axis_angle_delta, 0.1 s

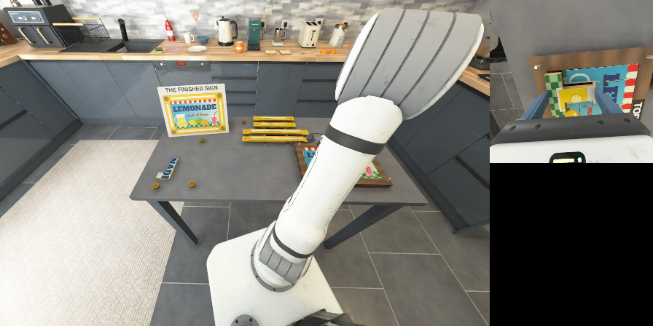R 317 -315 55, 0 0 -100, 95 -32 0, 88. Base. Head -18 50. Camera -3 126 595, 61 -20 -77, -31 -95 0

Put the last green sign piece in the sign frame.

position: 0.0 0.1 -0.3; gripper: 7.8
base: 0.0 0.0 0.0
